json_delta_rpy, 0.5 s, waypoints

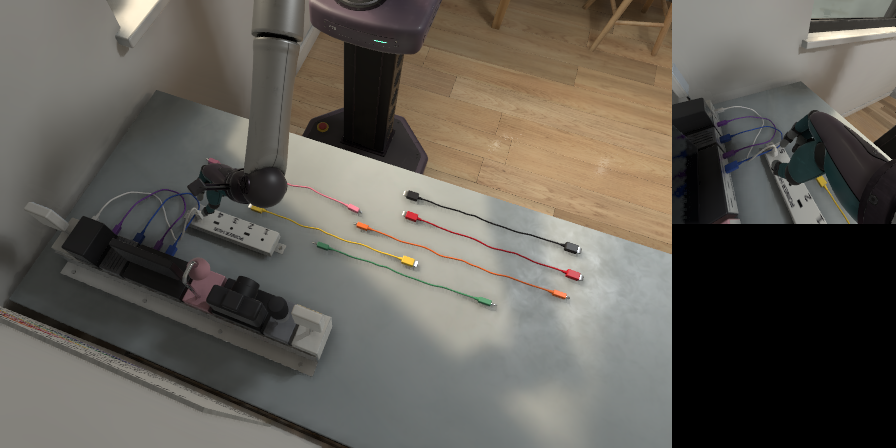R 655 -123 937, 38 -38 -84, -71 -70 -1, 12, tips 15 28 125, 15 66 126, 6 43 74, -10 40 66, -21 40 59. Base. Camera 969 316 1797, -39 -17 -90, -37 93 -1

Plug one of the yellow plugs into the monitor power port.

{"arm": {"position": {"x": -73.9, "y": 57.7, "z": -102.0}, "rotation": {"roll": -0.4, "pitch": 0.5, "yaw": -43.5}, "thumb": {"thumb_x": 0.3, "thumb_y": 0.5, "thumb_z": 0.0}, "index": {"index_x": 0.0, "index_y": 0.0, "index_z": -0.1}, "middle": {"middle_x": -0.2, "middle_y": 0.4, "middle_z": -0.4}, "ring": {"ring_x": -0.6, "ring_y": 0.1, "ring_z": -0.7}, "little": {"little_x": 0.2, "little_y": 0.0, "little_z": 0.1}}, "base": {"forward": 0.1, "left": 0.0, "turn_left": 0.0}}
